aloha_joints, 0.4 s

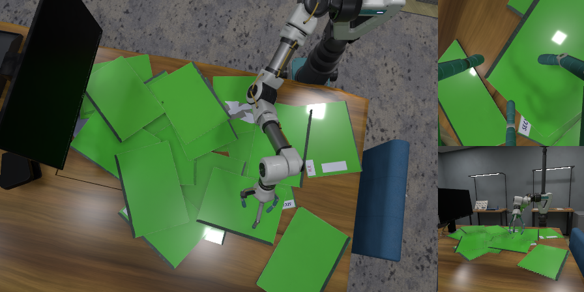R joints 62 29 -25 77 31 -95 -156, 813 -402 132, 46 -9 -89, -87 17 -46, 93, tips 0 -53 200, 46 26 199, -46 26 199. Torso joints 263. Base. Camera 871 -552 1418, -25 0 -97, -1 100 1
[1.078, 0.509, -0.435, 1.350, 0.537, -1.659, -2.721, 0.53, 0.000, -0.053, 0.200, 0.046, 0.026, 0.199, -0.046, 0.026, 0.199, 0.263, 0.000, 0.000, 0.000]

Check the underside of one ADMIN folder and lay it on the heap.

[1.079, 0.504, -0.441, 1.363, 0.528, -1.670, -2.711, 0.54, 0.000, -0.053, 0.200, 0.046, 0.026, 0.199, -0.047, 0.027, 0.200, 0.263, -0.046, 0.047, 0.000]
